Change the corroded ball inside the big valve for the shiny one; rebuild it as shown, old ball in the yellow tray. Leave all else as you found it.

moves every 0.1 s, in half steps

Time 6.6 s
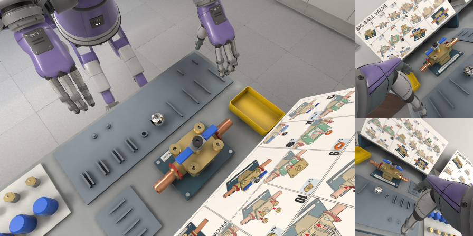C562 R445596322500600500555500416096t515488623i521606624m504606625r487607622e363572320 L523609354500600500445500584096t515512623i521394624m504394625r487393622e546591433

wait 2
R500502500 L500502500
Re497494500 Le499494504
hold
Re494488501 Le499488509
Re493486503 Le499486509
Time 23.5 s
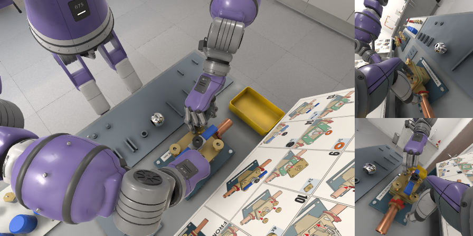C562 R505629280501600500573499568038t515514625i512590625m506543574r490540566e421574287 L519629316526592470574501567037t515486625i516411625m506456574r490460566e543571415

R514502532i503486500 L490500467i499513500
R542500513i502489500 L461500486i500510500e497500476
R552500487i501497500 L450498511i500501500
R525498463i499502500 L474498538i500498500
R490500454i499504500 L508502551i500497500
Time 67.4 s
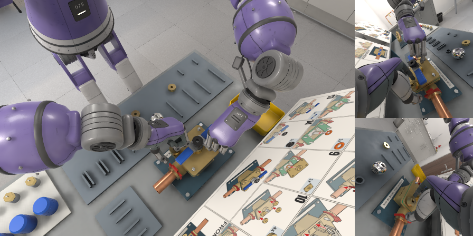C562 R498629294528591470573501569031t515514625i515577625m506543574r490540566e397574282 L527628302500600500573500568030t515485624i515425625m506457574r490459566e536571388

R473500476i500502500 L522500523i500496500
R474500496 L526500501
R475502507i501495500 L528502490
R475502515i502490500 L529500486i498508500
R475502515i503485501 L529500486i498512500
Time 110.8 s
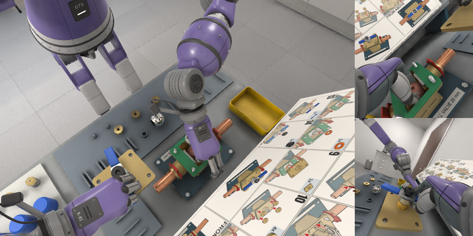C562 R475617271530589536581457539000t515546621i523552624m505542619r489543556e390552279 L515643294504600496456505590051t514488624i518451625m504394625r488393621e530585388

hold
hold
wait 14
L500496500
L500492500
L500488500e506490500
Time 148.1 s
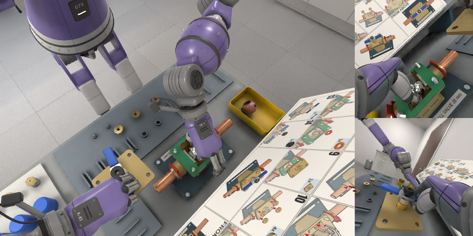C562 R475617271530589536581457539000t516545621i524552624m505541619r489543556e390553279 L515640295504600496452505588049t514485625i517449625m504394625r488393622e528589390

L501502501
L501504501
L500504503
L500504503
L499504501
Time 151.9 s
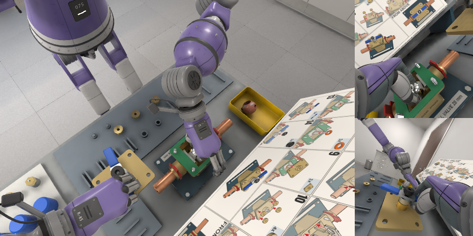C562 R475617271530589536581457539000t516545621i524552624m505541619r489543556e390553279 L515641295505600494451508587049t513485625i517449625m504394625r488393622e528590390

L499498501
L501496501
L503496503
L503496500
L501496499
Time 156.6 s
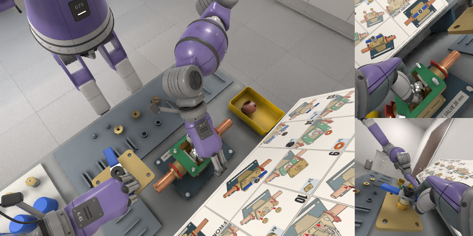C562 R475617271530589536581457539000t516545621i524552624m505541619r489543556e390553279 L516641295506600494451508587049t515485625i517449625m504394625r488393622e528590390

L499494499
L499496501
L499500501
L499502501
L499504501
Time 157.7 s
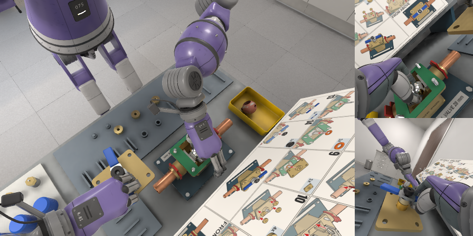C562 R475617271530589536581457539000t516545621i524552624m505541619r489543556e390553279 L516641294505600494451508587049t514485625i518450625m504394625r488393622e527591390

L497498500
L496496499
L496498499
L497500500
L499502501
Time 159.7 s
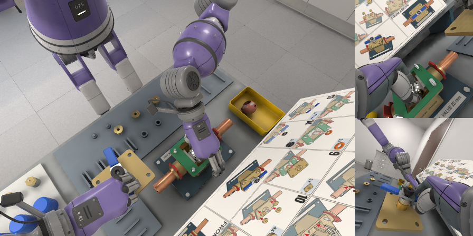C562 R475617271530589536581457539000t516545621i524552624m505541619r489543556e390553279 L515641294505600494451508587049t513485625i518450625m504394625r488393622e527591390

L499498504
L499500504
L500498506
L500496506
L501496501
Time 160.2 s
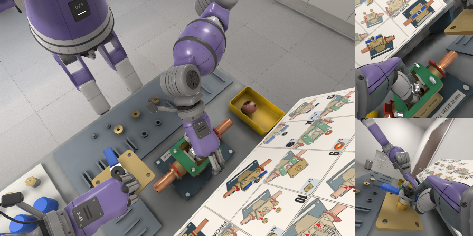C562 R475617271530589536581457539000t516545621i524552624m505541619r489543556e390553279 L515641295505600494451508587049t513485625i517449625m504394625r488393622e527591391

L500494500
hold
L500498503
L501502501
L500504500
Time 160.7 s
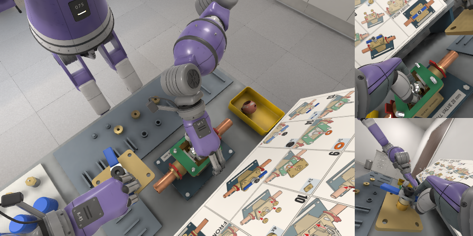C562 R475617271530589536581457539000t516545621i524552624m505541619r489543556e390553279 L515641295505600494451508587049t514485625i517449625m504394625r488393622e527591391

hold
L499502501
hold
L499504501
L499502501
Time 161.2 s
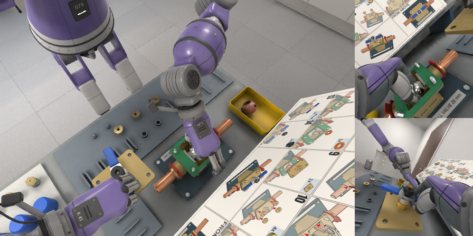C562 R475617271530589536581457539000t516545621i524552624m505541619r489543556e390553279 L515641295505600494451508587049t513485625i517450625m504394625r488393622e527591391

L501500501
L500500503
hold
hold
L501502501
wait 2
L504500501
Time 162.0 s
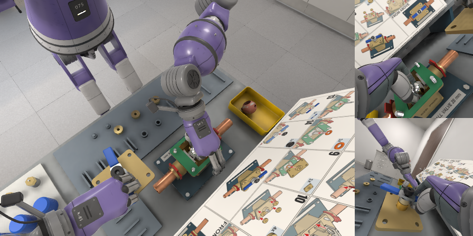C562 R475617271530589536581457539000t516545621i524552624m505541619r489543556e390553279 L515641296505600494451508587049t514485625i517450625m504394625r488393622e527591391

L506500500
L506498500
L506496500
L501496501
L500498500
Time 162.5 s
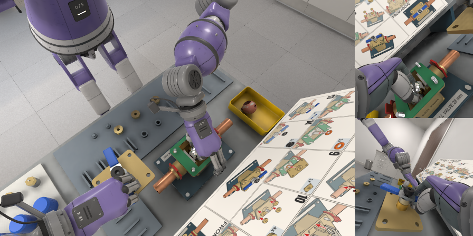C562 R475617271530589536581457539000t516545621i524552624m505541619r489543556e390553279 L515641295505600494451508587049t516485625i517449625m504394625r488393622e527591391

L500500500
L501502501
L500504503
L501504501
L504502501
L504500501
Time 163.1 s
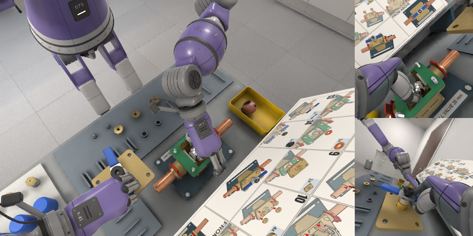C562 R475617271530589536581457539000t516545621i524552624m505541619r489543556e390553279 L515641295505600494451508587049t515485625i517450625m504394625r488393622e527591391

L501498501
L500500500
L500502500
hold
L500504503
L501502501
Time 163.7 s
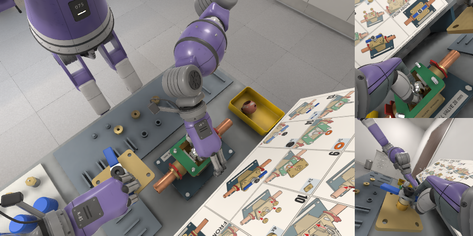C562 R475617271530589536581457539000t516545621i524552624m505541619r489543556e390553279 L516641295506600494451508587049t515485625i517450625m504394625r488393622e527591391

L504500498
hold
L504498498
L501496499
L500498500
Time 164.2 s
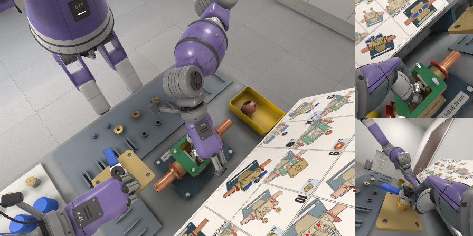C562 R475617271530589536581457539000t516545621i524552624m505541619r489543556e390553279 L516641294505600494451508587049t515485625i517450625m504394625r488393622e527591390

hold
L499502501
hold
hold
hold
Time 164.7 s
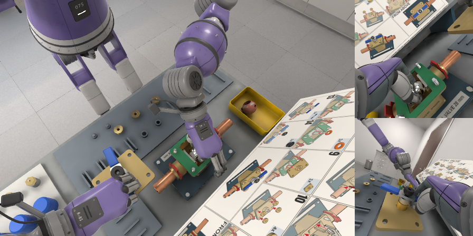C562 R475617271530589536581457539000t516545621i524552624m505541619r489543556e390553279 L516641294505600494451508587049t514485625i518450625m504394625r488393622e527591390

L500500500
L500500497
L500498497
L497496497
hold
L496496499
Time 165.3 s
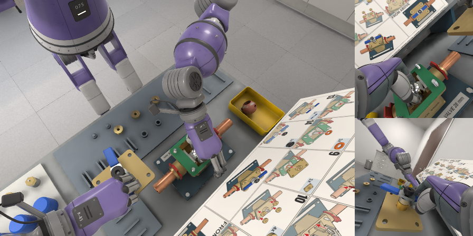C562 R475617271530589536581457539000t516545621i524552624m505541619r489543556e390553279 L516641294505600494451508587049t514485625i517449625m504394625r488393622e527591390

Rt501527486m499493495 L496494499
hold
L499498499
L500502500
L499504501
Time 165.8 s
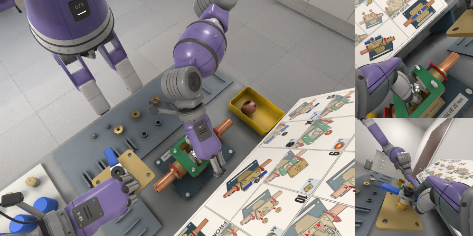C562 R475617271530589536581457539000t516545621i524552624m505541619r489543556e390553279 L515641293505600494451508587049t513485625i517449625m504394625r488393622e526591389

L499504501
L499504501
L500504503
hold
L497500503
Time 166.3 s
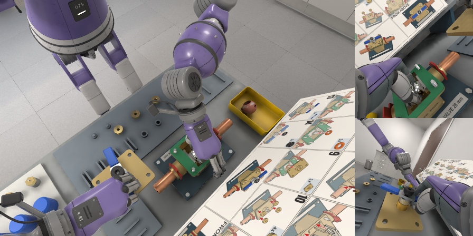C562 R475617271530589536581457539000t516545621i524552624m505541619r489543556e390553279 L515641294505600494451508587049t513485625i518450625m504394625r488393622e526592390

L496500504
L497500503
L499496501
L499498501
L497496500
hold
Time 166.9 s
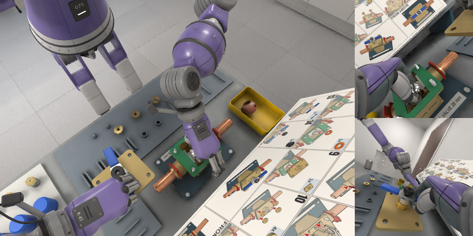C562 R475617271530589536581457539000t516545621i524552624m505541619r489543556e390553279 L514641294505600494451508587049t513485625i517449625m504394625r488393622e526592390

hold
L499498501
L499502501
hold
L499504501
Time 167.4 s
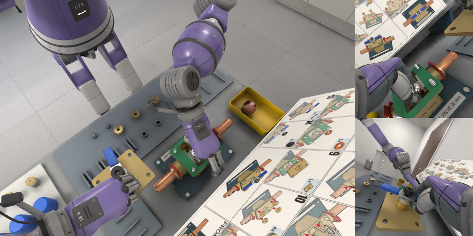C562 R475617271530589536581457539000t516545621i524552624m505541619r489543556e390552279 L514641294505600494451508587049t513485625i517450625m504394625r488393622e526592390

hold
hold
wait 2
L500498500
L500496500
L501494501
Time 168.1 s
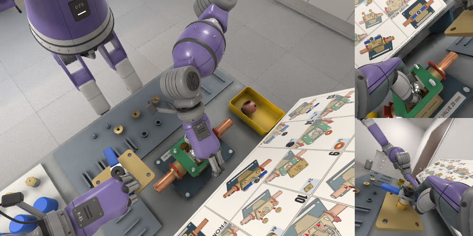C562 R475617271530589536581457539000t516545621i524552624m505541619r489543556e390553279 L514641294505600494451508587049t513485625i517449625m504394625r488393622e526592390

L504492504499500499500
hold
hold
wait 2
L499500501
L499502501
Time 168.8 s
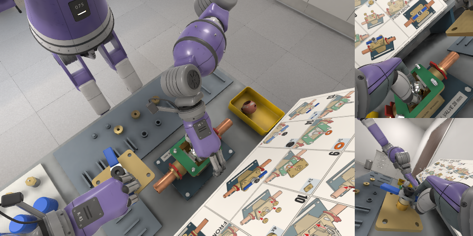C562 R475617271530589536581457539000t516545621i524552624m505541619r489543556e390553279 L515640295506600494451509587049t513485625i517449625m504394625r488393622e527592391

L499504501
L500504500
hold
L500504503
hold
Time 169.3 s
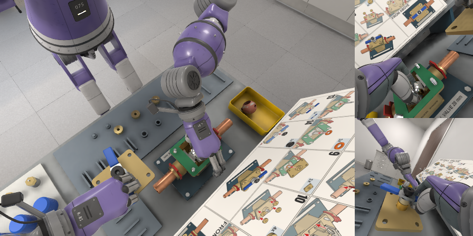C562 R475617271530589536581457539000t516545621i524552624m505541619r489543556e390553279 L515641295506600493451509587049t513485625i518450625m504394625r488393622e526592391

L499502501
L500500500
L500498500
hold
L497496500
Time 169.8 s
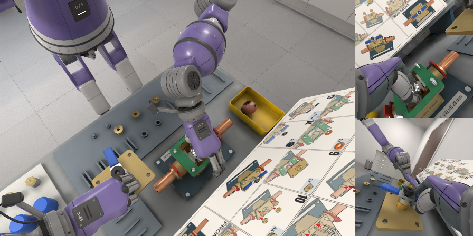C562 R475617271530589536581457539000t516545621i524552624m505541619r489543556e390553279 L515641294506600494451508587049t513485625i518450625m504394625r488393622e526592390

hold
L499498501
L500502503
hold
L499504501
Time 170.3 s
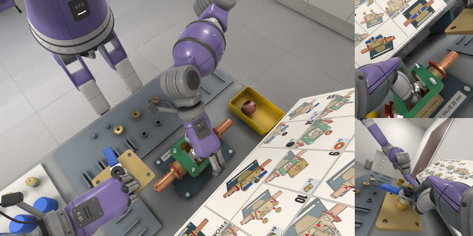C562 R475617271530589536581457539000t516545621i524552624m505541619r489543556e390552279 L515641295506600493451509587049t513485625i518450625m504394625r488393622e526592391

L500504500
L501502501
L501498501
L499500501
hold
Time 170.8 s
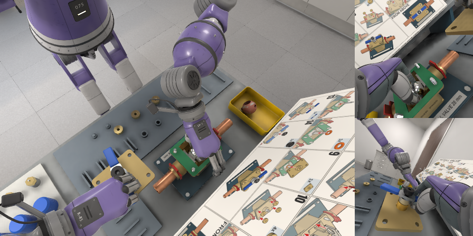C562 R475617271530589536581457539000t516545621i524552624m505541619r489543556e390553279 L515641295506600494451508587049t513485625i518450625m504394625r488393622e526592391

hold
L500502500
L500504500
L501502501
L501500499
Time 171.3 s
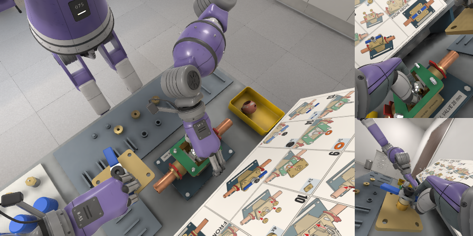C562 R475617271530589536581457539000t516545621i524552624m505541619r489543556e390553279 L515641295506600494451508587049t513485625i518450625m504394625r488393622e526592391

hold
hold
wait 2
L501500501
L501498499
L503498497
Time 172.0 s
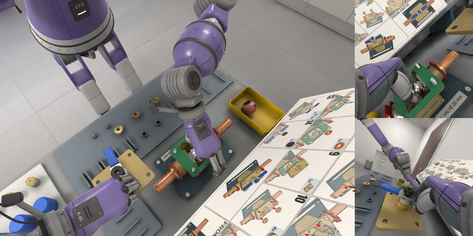C562 R475617271530589536581457539000t516545621i524552624m505541619r489543556e390553279 L515641294506600494451508587049t513485625i518450625m504394625r488393622e526592390

hold
L496494499
L494496500
L497500500
L499504501
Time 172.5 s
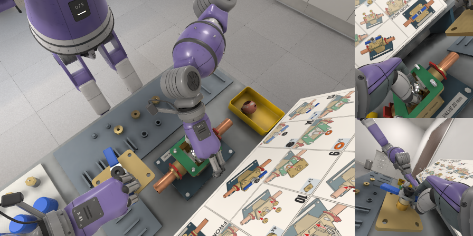C562 R475617271530589536581457539000t516545621i524552624m505541619r489543556e390553279 L515641294506600494451508587049t513485625i518450625m504394625r488393622e526592390

hold
L499504501
hold
L500502503
L497498503
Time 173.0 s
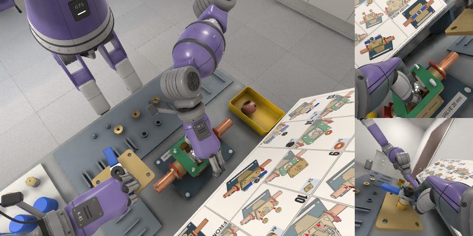C562 R475617271530589536581457539000t516545621i524552624m505541619r489543556e390553279 L515641294506600493451509587049t513485625i518450625m504394625r488393622e526592390

hold
L497502500
L500502500
L500504500
hold
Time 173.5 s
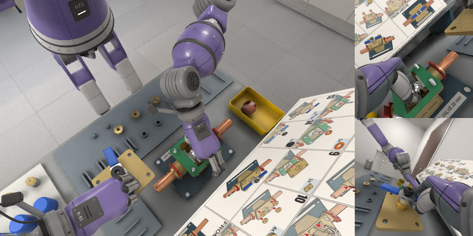C562 R475617271530589536581457539000t516545621i524552624m505541619r489543556e390553279 L515641294506600494451508587048t513485625i518450625m504394625r488393622e526592390

L497500503
L500496503t503493500
Lt504493500
L503500500t504493500
L500502500
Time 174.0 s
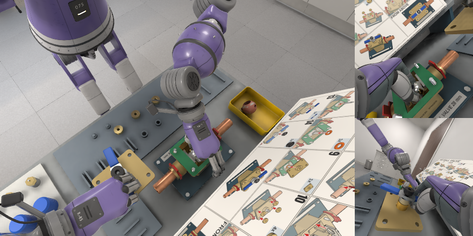C562 R475617271530589536581457539000t516545621i524552624m505541619r489543556e390553279 L515642294506600494451509587047t516484625i518451625m504394625r488393622e526593390

Lt501493499
L499504501t499493499
L499506501501500501500
hold
hold
